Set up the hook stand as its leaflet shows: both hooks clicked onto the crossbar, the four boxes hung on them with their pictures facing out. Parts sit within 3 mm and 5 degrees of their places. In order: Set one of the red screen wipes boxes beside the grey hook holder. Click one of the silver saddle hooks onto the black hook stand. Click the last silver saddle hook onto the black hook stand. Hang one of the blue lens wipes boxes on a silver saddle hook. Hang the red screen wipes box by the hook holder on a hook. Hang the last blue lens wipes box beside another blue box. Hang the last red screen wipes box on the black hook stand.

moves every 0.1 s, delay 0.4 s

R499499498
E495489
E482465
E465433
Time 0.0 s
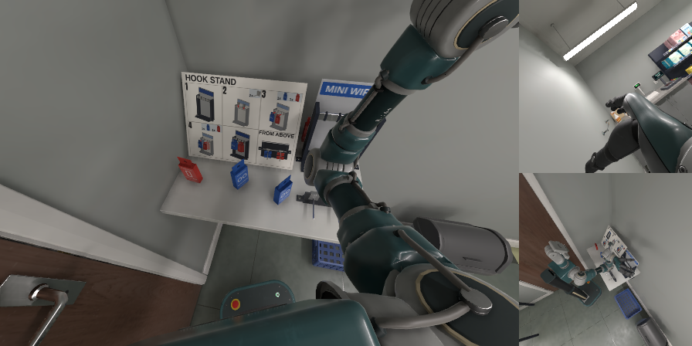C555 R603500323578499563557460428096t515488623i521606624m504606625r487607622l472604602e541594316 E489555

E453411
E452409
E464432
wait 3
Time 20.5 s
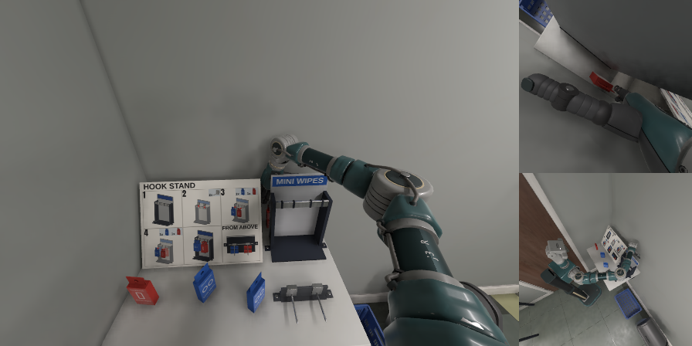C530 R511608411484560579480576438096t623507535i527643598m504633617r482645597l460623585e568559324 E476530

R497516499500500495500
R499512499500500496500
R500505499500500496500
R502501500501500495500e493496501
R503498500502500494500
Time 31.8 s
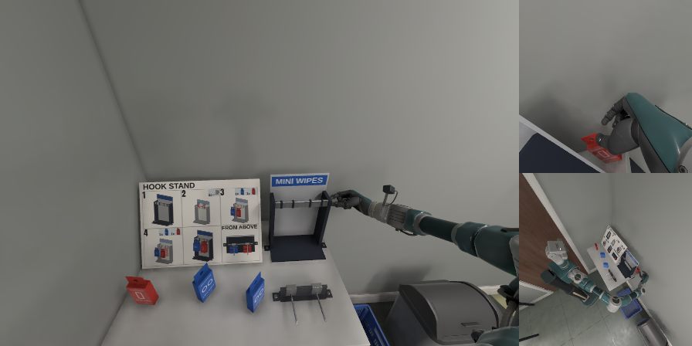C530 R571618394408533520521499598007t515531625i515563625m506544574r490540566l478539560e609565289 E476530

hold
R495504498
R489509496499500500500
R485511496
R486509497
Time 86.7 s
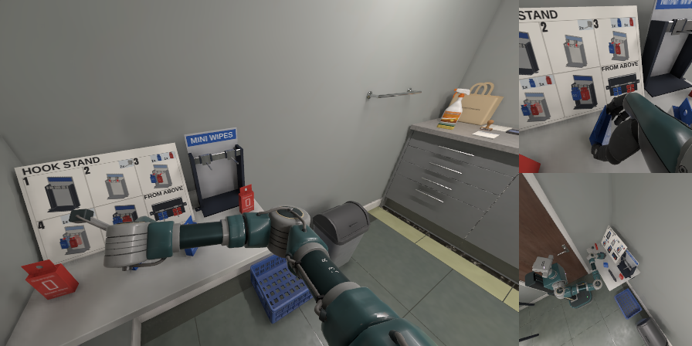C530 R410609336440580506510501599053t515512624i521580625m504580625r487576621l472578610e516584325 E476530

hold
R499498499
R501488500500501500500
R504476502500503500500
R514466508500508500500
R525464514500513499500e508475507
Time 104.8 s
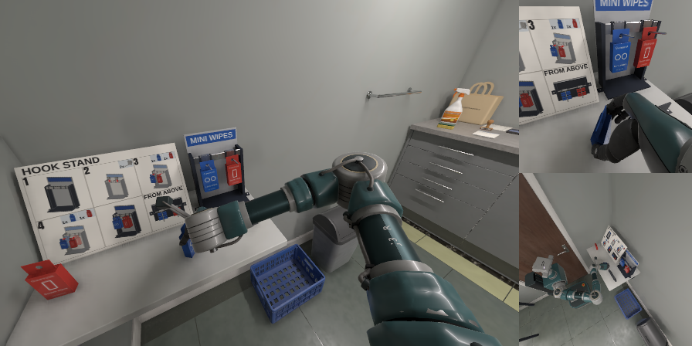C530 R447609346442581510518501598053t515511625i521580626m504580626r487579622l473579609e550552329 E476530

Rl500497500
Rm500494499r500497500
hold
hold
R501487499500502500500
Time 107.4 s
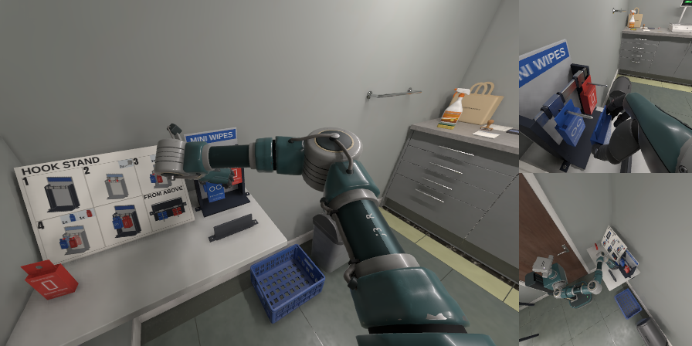C530 R462582378473582551589501546051t515512624i521578626m504578625r487572622l473574609e532539327 E476530

R491501516
R491501515
R492502512501500500500
R494503507
R497502503
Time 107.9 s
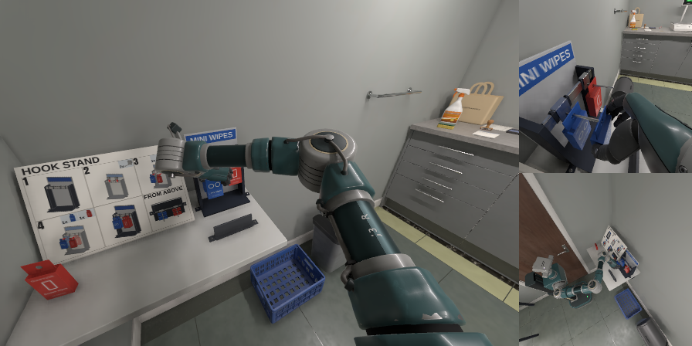C530 R460582383472581552589501546051t515512624i521578626m504578625r487572622l473574609e530540327 E476530

hold
hold
Rt500509499i500495499m500497499
Rt500503500i500498500m500499500
Rt500499500i500501500m500501500r500501500l500501500
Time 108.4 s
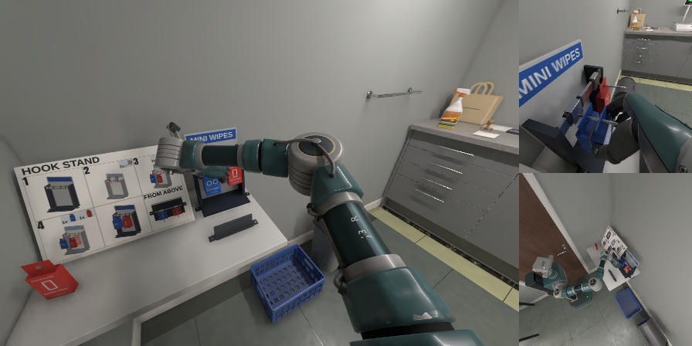C530 R457584389472580553589500546051t515512624i521578626m504578625r487572622l473574609e526542327 E476530

Rt500499500i500501500m500501500r500502500l500502500
Rt500498500i500502500m500502500r500503500l500503500
Rt500498500i500502500m500502500r500503500l500503500
Rt500495500i500506500m500506500r500507500l500507500
Ri500507500m500507500r500513500l500514499
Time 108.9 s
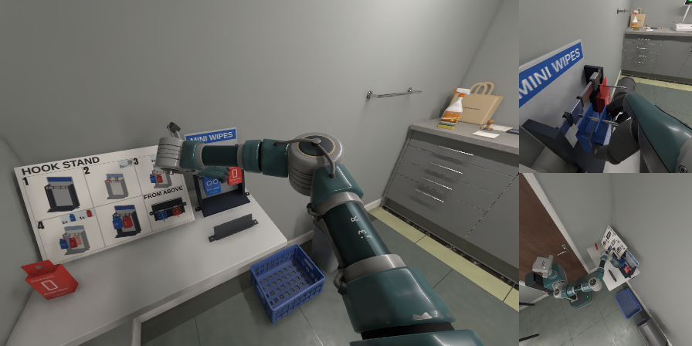C530 R457584389472580553589500546054t515511624i521579626m504580625r487572622l473574609e526542327 E476530

Rr500512500
hold
hold
hold
R503489492
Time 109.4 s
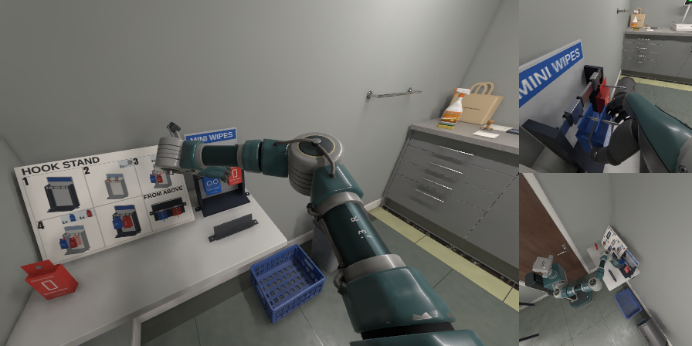C530 R457584389472580553589500546066t515506624i521587626m504587625r487584622l472587609e526542327 E476530

R507478485
R511466479
R512461477
R511457477e512475492
R509459479e510469488
R508479482e509477490
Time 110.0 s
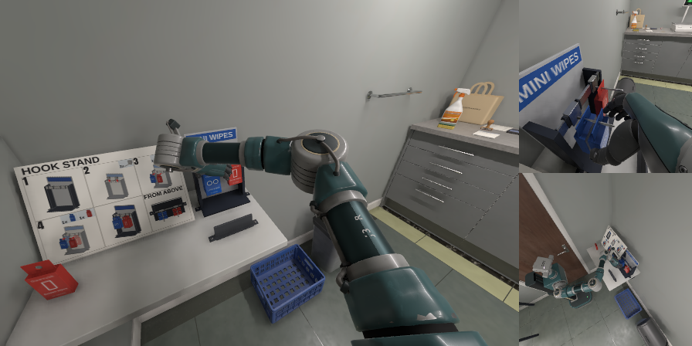C530 R458580387472580553589500546068t515505624i521588626m504588625r487588622l473590608e528540326 E476530

R506499485e508488495
R504509492e504497499
hold
R500501498
hold
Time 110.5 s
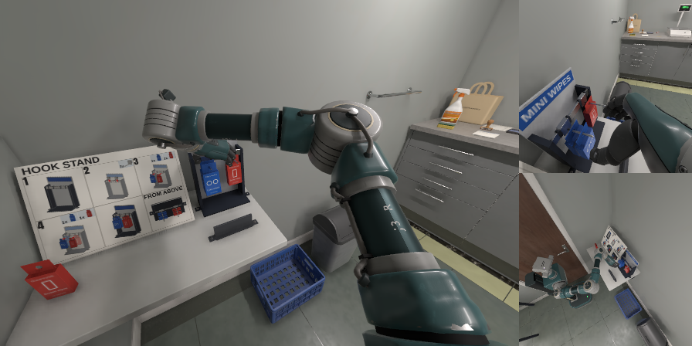C530 R464561377472580553589501547068t515505624i521588626m504588625r487588622l473590608e534527323 E476530

hold
B502502505
B508509519
B516518538
B523526555
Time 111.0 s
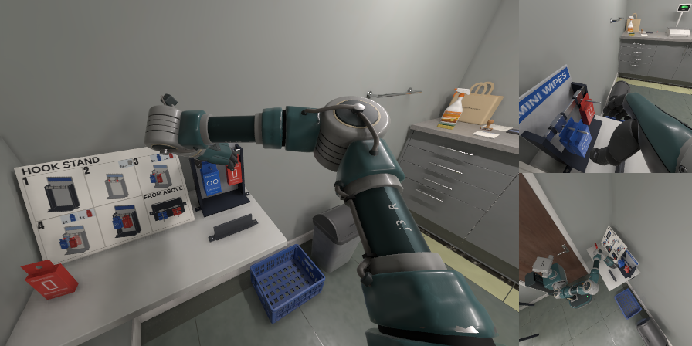C530 R465564375472580553589501546068t515505624i521588626m504588625r487588622l473590608e535526322 E476530

B525529561
B523527557
B517520542
B509510521
hold
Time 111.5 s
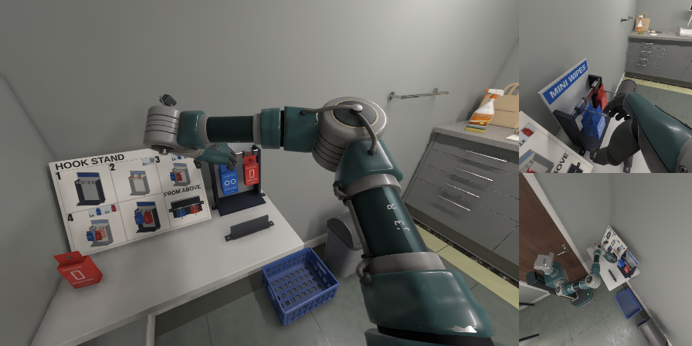C530 R464564375472580553588501547068t515505624i521588626m504588625r487588622l473590608e533526322 E476530

hold
hold
hold
hold
hold
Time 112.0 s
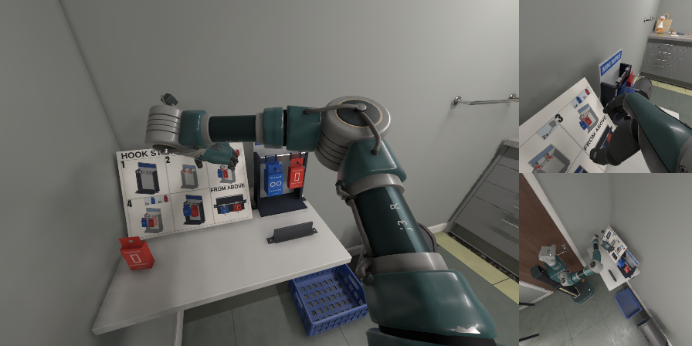C530 R466564374472580553589500546068t515505624i521588626m504588625r487588622l473590608e537526322 E476530

hold
hold
R496502493497504501500t500505500i500496500m500496500r500496500l500493501e492496498
R492505488493508503500t500511500i500491500m500490500r500491500e484491495
R487508481489513505500t500504500i500499500m500499500r500494500e476488492
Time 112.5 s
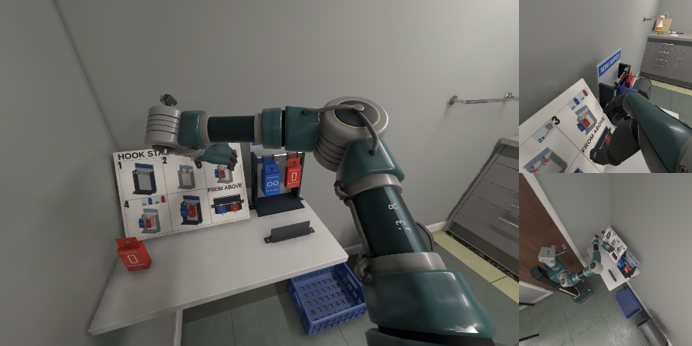C530 R465564375472580553589500546068t515505624i521588626m504588625r487588622l473590608e535526322 E476530

R485510477487517507500t501508500i499497500m500498500r500495500l500496500e473489491
R484511474486519508500t500502500i500496500m500496500r500497500e471490491
R484512474485520508500t500501500i500498500m500498500e472492491
R484512475484520508500t500506499i500496499m500497499e475500495
R484512476484520508500t500501500i500499500m500499500
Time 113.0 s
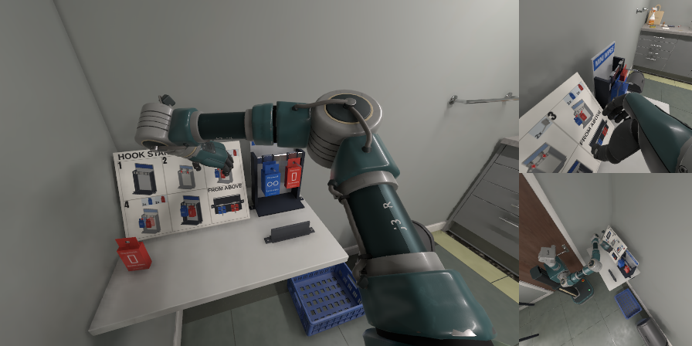C530 R462566371474583548593508537054t515512624i521582626m504582626r487581622l472584609e530523320 E476530

R484513477484519508500t500504500i500497500m500498500
R483512478484519508500t500498500i500499500
R482512478484520508500
R483513479484520508500t500498500i500501500
R483513481485519508500
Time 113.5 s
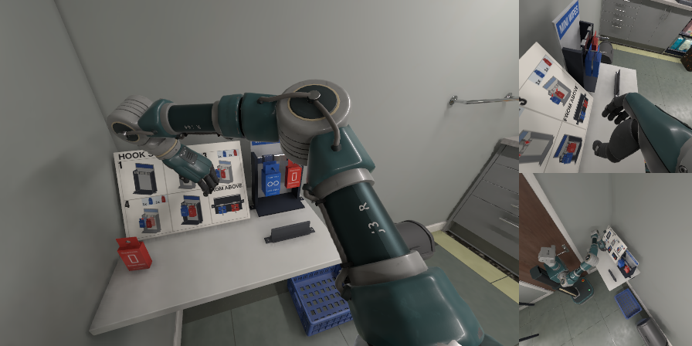C530 R454573358476591534596526499046t515518624i521578625m504579625r487579622l473581609e518521317 E476530

R483513482485519508500
R482513483484520508500
R482513484484520508500
R482513485485519508500
R482513485485519508500
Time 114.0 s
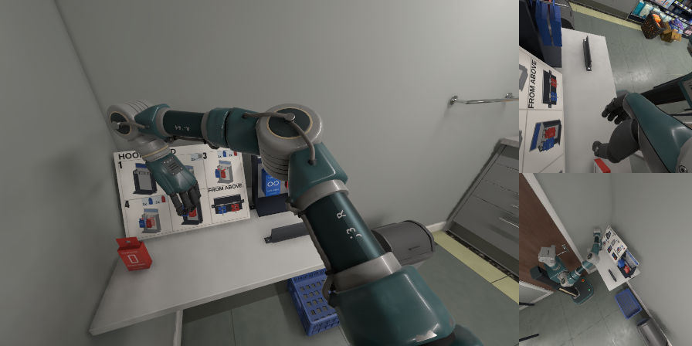C530 R446579348471594517585533459047t515516624i521578625m504578625r487579622l473581609e511529319 E476530

R481513487485520509500
R481514488484520509500
R481514489484519509500
R481514489485519508500
R482512489486519508500
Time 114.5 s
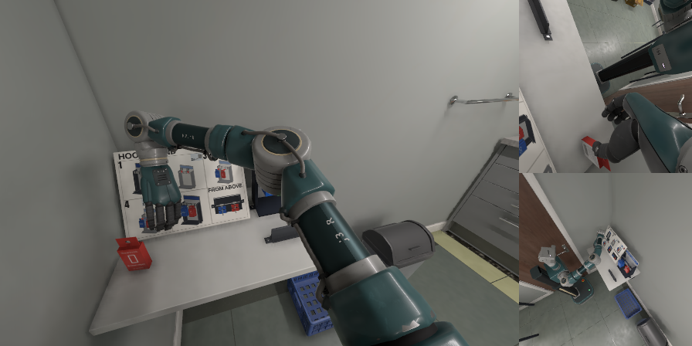C530 R437586340462593503561527425047t515516624i521578625m504578625r487579622l473581609e509539322 E476530

R483511490487517508500
R487509492489513506500
R491506494493509504500
hold
R499500498499501501500
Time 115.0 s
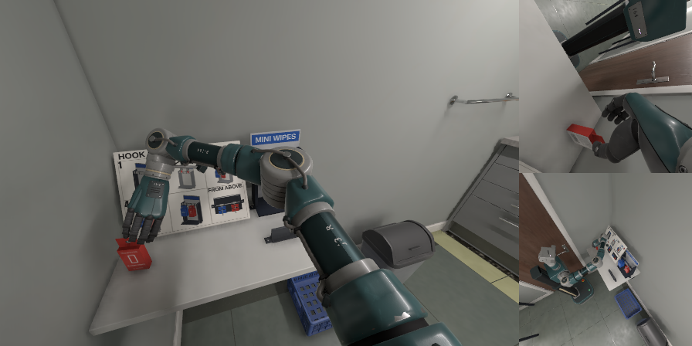C530 R427593334449586494528510405047t515516624i521578625m504578625r487579622l473581609e513549326 E476530

R500500499
hold
hold
hold
R500500498
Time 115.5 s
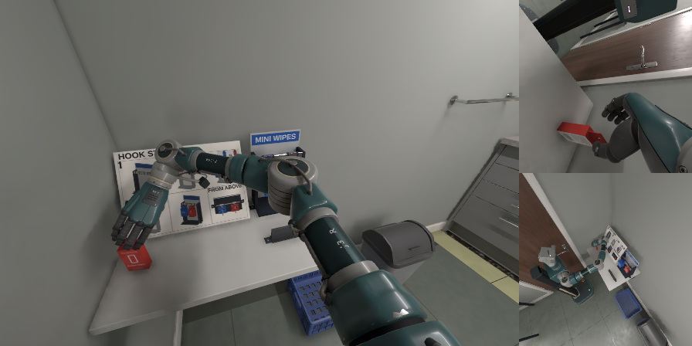C530 R422595332443582492514500401047t515516624i521578625m504578625r487579622l473581609e516554327 E476530

hold
R501500498
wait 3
R494509501
R489519503
R485526503500501500500
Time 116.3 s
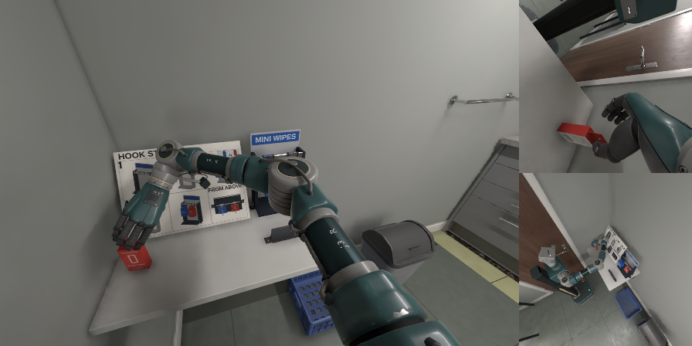C530 R423596332443582492514500401047t515516624i521578625m504578625r487579622l473581609e516555327 E476530

R484525501
R486522499
R488517498
R493509498
R497503498
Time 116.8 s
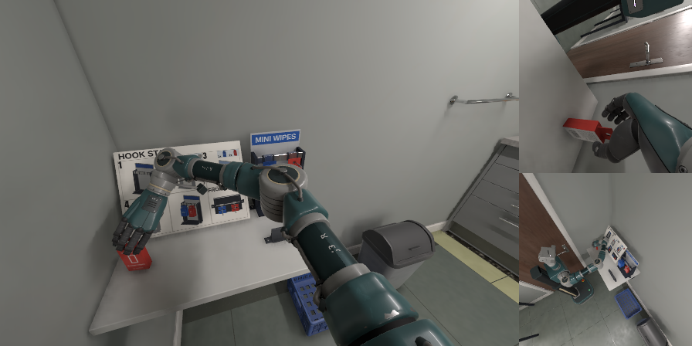C530 R418603334443582492513500401047t515516624i521578625m504578625r487579622l473581609e512558326 E476530

hold
hold
Rt500505500i500495500m500494500r500494500l500495500
Rt500511500i500489500m500489500r500488500l500490500
Rt500511500i500488500m500488500r500487500l500489500
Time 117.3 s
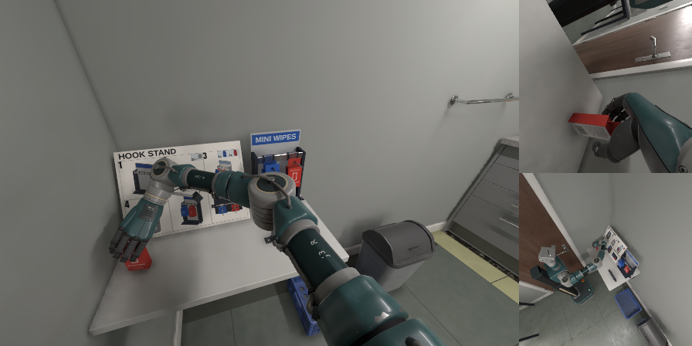C530 R414609333443582492513500401047t515516624i521578625m504578625r487579622l473581609e507562325 E476530

Rt500510500i500488500m500489500l500489500
Rt500505500i500495500m500495500r500494499l500495500
Rt500499500i500499500m500499500l500495500
Rt501503499i500498499r500495500l500495500
Rt501508498i500496499m500499499
Rt501512497i500495498m500497498r500498500
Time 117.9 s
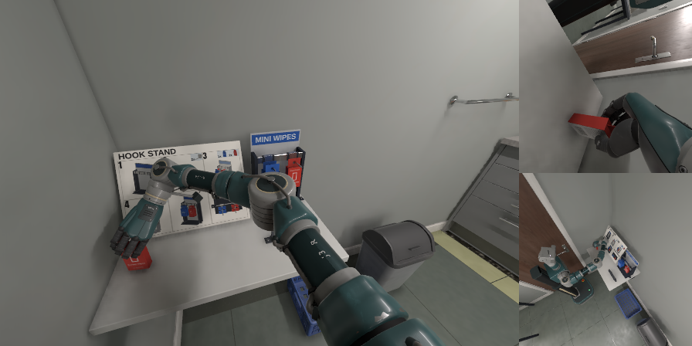C530 R414609333443582493513500401022t515527624i521565626m504565626r487565622l472568609e507562325 E476530

Rt500511497r500497499
Rt500511497i499493498m500497499l500498500
hold
hold
R504492499500499500500
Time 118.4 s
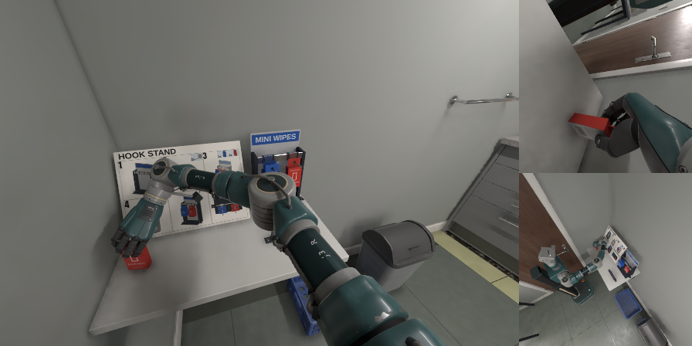C530 R414609333443582493513500401020t516528624i521564625m504563625r487561622l472561609e507562325 E476530

R511485501500498500500
R524483504500497500500
R537487507500495500500
R545490509500493500500
R546492509500493500500
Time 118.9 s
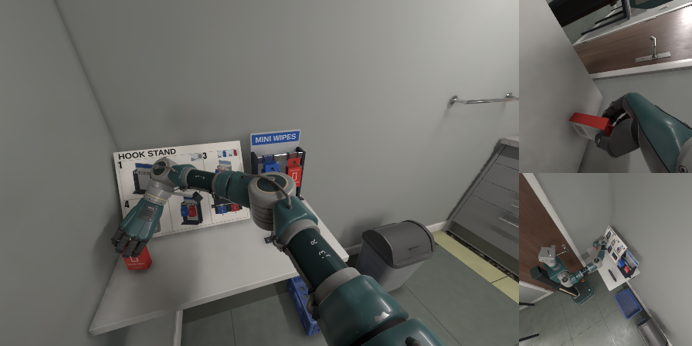C530 R415608333443582492514500401019t516529624i520564625m504563625r487560622l472559609e507562325 E476530

R540496507500494500500
R533501505500495499500t499510498r501497499
R520507502
R509512500500498499500
R501509499
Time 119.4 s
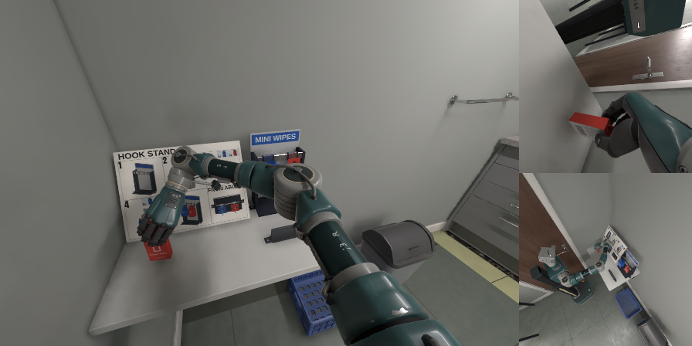C530 R432602337443581487522501403019t516529624i520564625m504563625r487560622l472559609e521559329 E476530

hold
hold
Rt498511497m500498500
hold
R500501498502499501500
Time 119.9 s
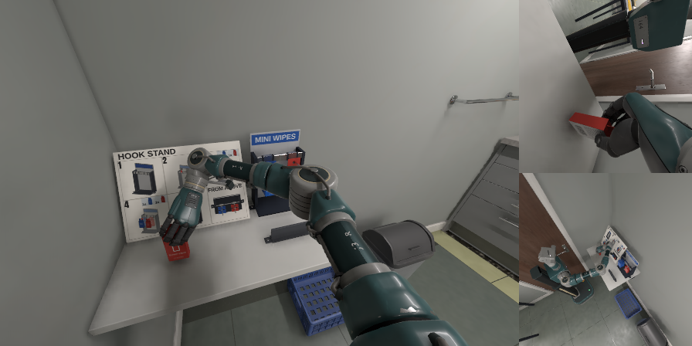C530 R442605339445582485527500404020t516528624i520563625m504562625r487560622l472559609e528560330 E476530

R501503496505498502500
R502504495507497502500
R502505495507497503500
R501506496506497502500
R500508497
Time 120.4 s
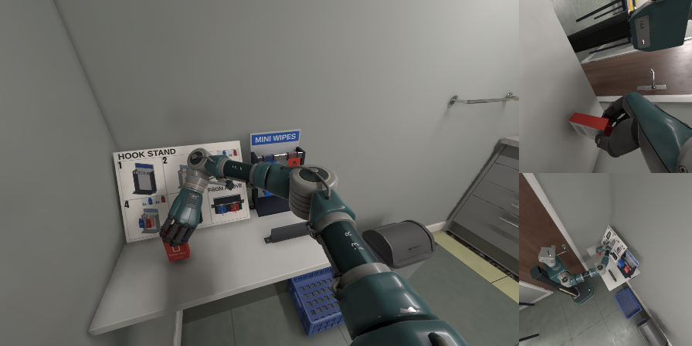C530 R442606339444582485528502404020t515528624i520563625m504562625r487560622l472559609e528560330 E476530

R500506498
hold
hold
hold
R500500499501500501500t499506499i500497500m500499500r500499499
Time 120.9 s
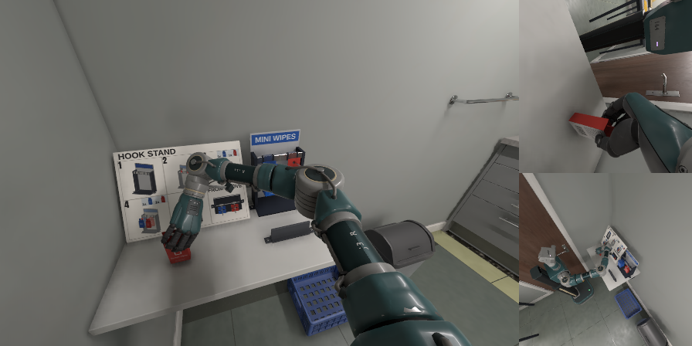C530 R443609338442581490532512406020t515528624i520563625m504562625r487560622l472559609e531560330 E476530

Rt499500500i500499500m500499500r500499500
R500500499500500500500t500499500i500501500m500501500r500501500l500501500
Rt500499500i500502500m500502500r500502500l500502500
R499500498t500499500i500503500m500503500r500503500l500503500
Rt500498500i500503500m500503500r500503500l500504500
Rt500492500i500508500m500509500r500510500l500509500
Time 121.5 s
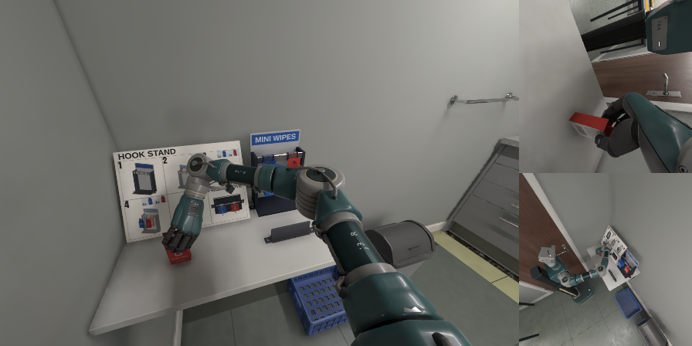C530 R443609338442581491532513406021t515527625i520564626m504563626r487560622l472559609e532560330 E476530

Ri500508500m500510500r500510500l499515500
Rr500510500l500511500
Rl501507500
hold
hold
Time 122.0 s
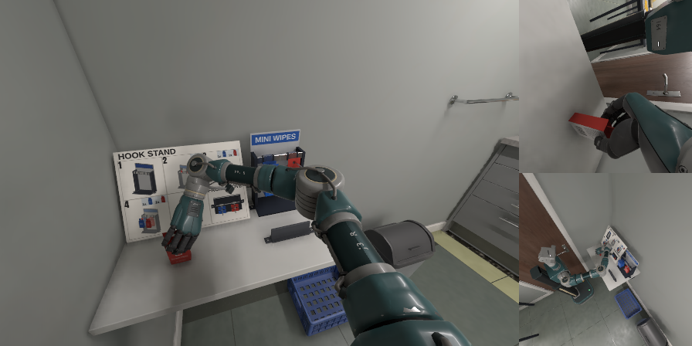C530 R443610338442581490532512406030t515523625i520569626m504568626r487566622l472565610e532561330 E476530

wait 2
R507489500t500496500i500505500m500504500r500504500l500505500
R514478501t500490500i500510500m500510500r500510500l500510500
R520466502502499499500t500486500i500515500m500514500r500515500l500514498
R520460501504496498500t500486500i500513500m500513500r500514500l500511497e511475498
R511451498509491494500l500507498
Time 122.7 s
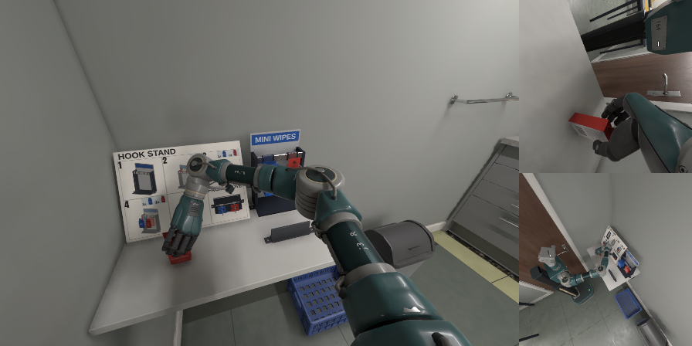C530 R443609338442581490532512406042t515518625i521575626m504575626r487576622l473577610e532561330 E476530

R501445495513486491500l500503499
R494444492516482489500
R493450492517481488500
R494462492518481488500e467462484
R494475492518482489500e471461481
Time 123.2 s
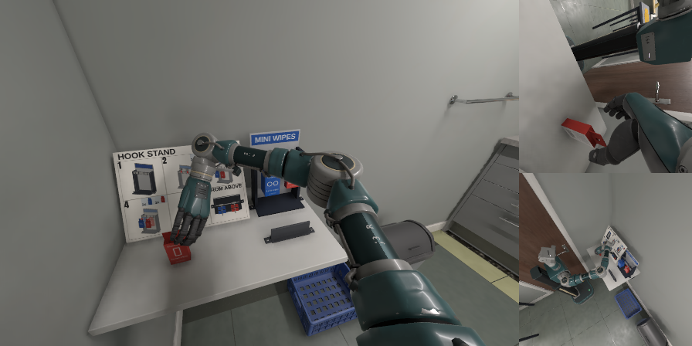C530 R451593339445583492537516409075t515501625i521592626m504592626r487593622l472594607e536550329 E476530

R494489492518482489500e475463479
R495499492518482488500e477471481
R495509492518481488500e480483486
R494516492517481489500e482491490
R494521492517481489500
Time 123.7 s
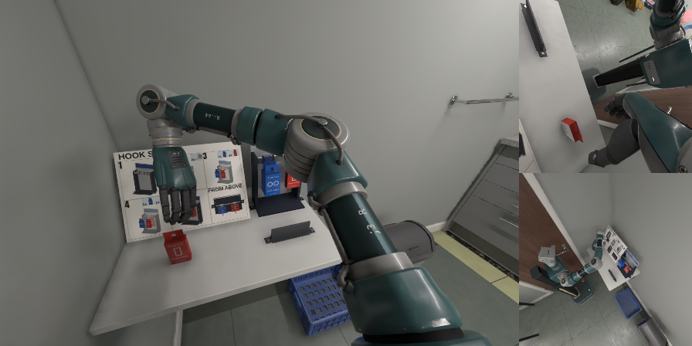C530 R449572336462593503568530433078t515500625i521593626m504593626r487594622l472595607e522530322 E476530

R494522492517482489500
R495523491517482489500
R495523491517482489500
R495523492518481489500
R495523492518481489500
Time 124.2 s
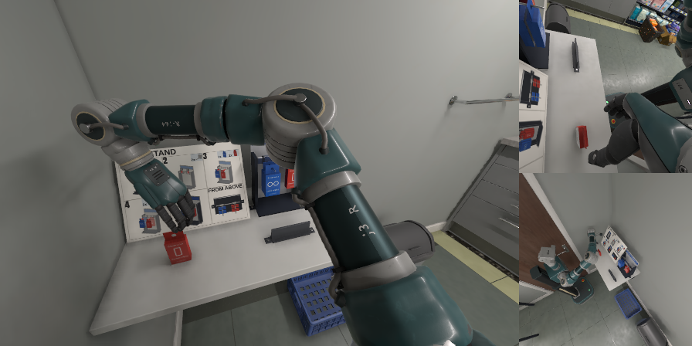C530 R447576334477595522590530468078t515500625i521593626m504593626r487594622l472595607e512521315 E476530

R496523492517482489500e481509496
R497521492515484490500e484519503
R497517494511488493500e489523507
R498511496508492496500e494519507
R499505497505496498500e496512504
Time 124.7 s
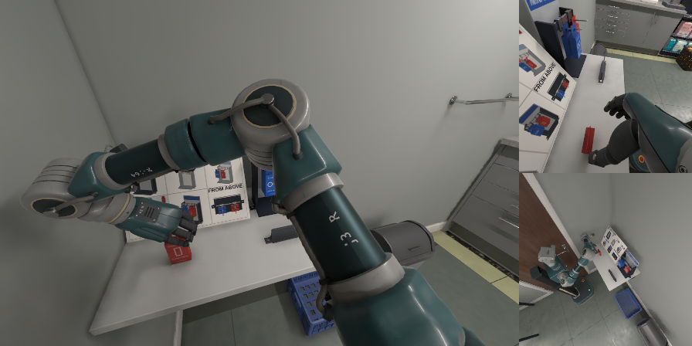C530 R445588331484588544599515507078t515500625i521593626m504593626r487594622l472595607e503520311 E476530

R500501498502498499500
hold
hold
hold
R496509502e498514506
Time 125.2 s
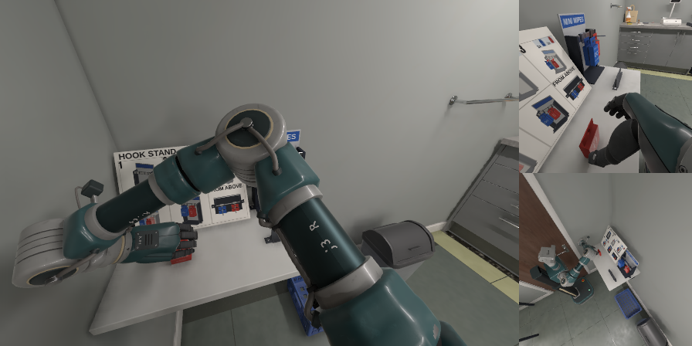C530 R444595329484581557596501527078t515500625i521593626m504593626r487594622l472595607e498528312 E476530

R493519506500499500500e496527510
R491527511e496533512
R492525513500499501500e497531510
R494521512e498524507
R497516509e498516504
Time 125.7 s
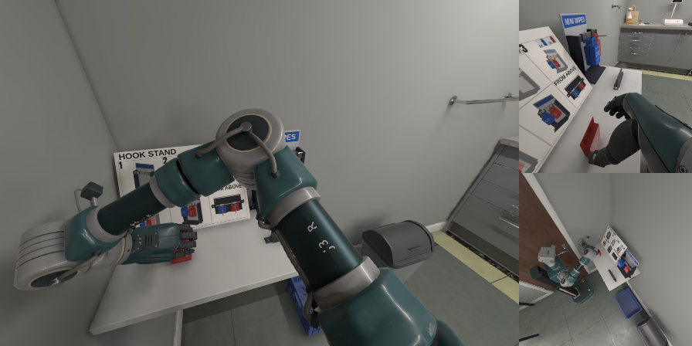C530 R443597330483581557596500528078t515500625i521593626m504593626r487594622l472595607e498529313 E476530

R498509505
hold
hold
hold
hold
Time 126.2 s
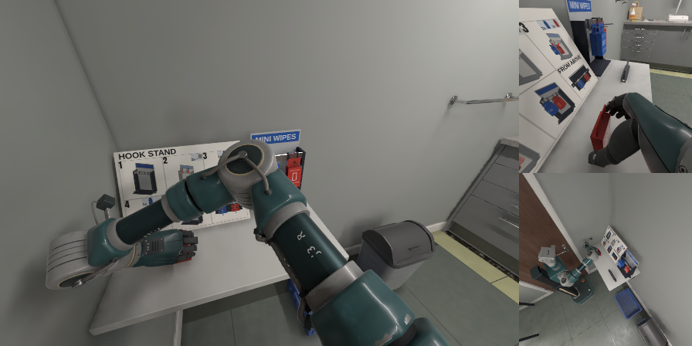C530 R440608336483581556596501529078t515500625i521593626m504593626r487594622l472595607e497543317 E476530

hold
hold
R500499499
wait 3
Rt500504500i500496500m500495500r500496500l500496502
Rt500510500i500491500m500489500r500490500l500491502
Rt500510500i500490500m500488500r500489500l500489502
Rt500510500i500490500m500490500r500489500l500491500
Rt500508500i500496500r500495500
Rt500498500i501496500r500496500
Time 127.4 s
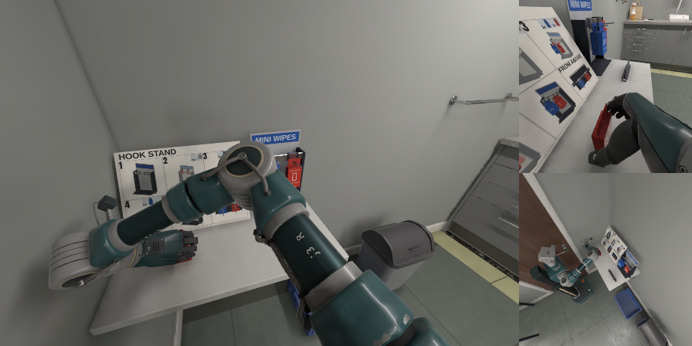C530 R440609336482581557596501529076t515501625i521592626m504592626r487593622l472594607e496543317 E476530

Rt500501499i500499499r500495500l499500499
Rt500506499i500497499m500498499l500497500
Rt501512499i500496499m500498499
Ri500496500m500497499
Rt501512499i500493500m500494499r500497500l500496500
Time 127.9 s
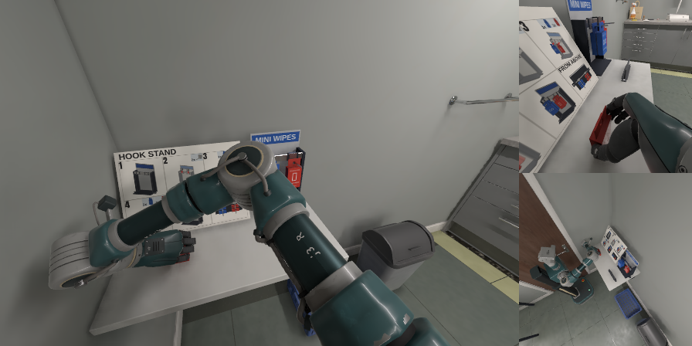C530 R440609336482581557596501529054t515511625i521580626m504579626r487580622l473580609e496543317 E476530

Rm500493499
Ri500492499
hold
hold
R503487499e502490498
